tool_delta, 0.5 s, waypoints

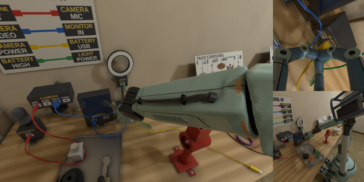R -54 401 390, -20 78 60, 70 -31 64, 1, tips 0 -9 134, 5 3 131, -8 6 134. Base. Camera 487, 0 56 83, 100 0 0

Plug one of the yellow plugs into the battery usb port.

R492483530501502509499t500509494i494496495m509493492 B500500500
